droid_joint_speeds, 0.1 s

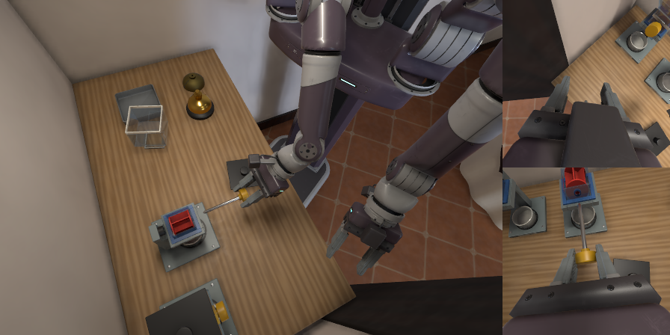R joints -42 37 65 43 110 -42 125, 514 27 138, 59 -31 -74, -44 -90 2, 36. L joints 17 29 31 110 -9 -30 2, 501 303 199, 63 11 -77, 17 -99 0, 60. Torso joints 821. Base. Camera 703 151 757, -39 -23 -89, -62 78 7

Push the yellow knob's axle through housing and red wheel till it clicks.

[0.09, 0.08, -0.06, -0.05, -0.03, 0.04, -0.06, 1.00, 0.00, -0.01, 0.00, 0.01, 0.00, -0.01, 0.00, 0.36, 0.000, 0.000, 0.000, 0.00]
